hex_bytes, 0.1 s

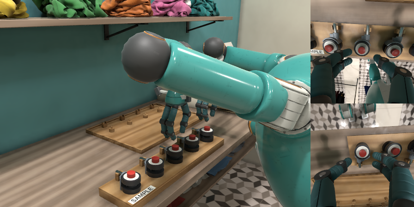R 191 346 975, -2 100 -3, -62 -4 -78, 46, tips 0 -32 146, 12 31 147, -12 30 147. L 66 346 818, -2 100 -3, 62 4 78, 48, tips 0 34 145, 12 -30 146, -12 -30 146. Base. Camera 468, 0 30 95, 100 -1 0

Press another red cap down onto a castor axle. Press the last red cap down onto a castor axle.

7FB80A6F88008008007D88008008008008008008008008008057F46FE8008008007C7800800800800800800800800800800800800
